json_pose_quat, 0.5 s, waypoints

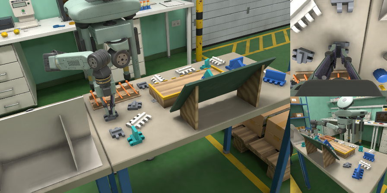R 606 -177 877, 0 0 -100, -5 -100 0, 11. Base. Camera 1515 -328 1462, -81 29 -51, 39 91 -10
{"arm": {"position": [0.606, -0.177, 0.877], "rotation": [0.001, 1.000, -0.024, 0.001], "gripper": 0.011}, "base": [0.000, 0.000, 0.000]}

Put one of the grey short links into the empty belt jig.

{"arm": {"position": [0.612, -0.124, 0.920], "rotation": [0.002, 1.000, -0.020, -0.002], "gripper": 0.000}}
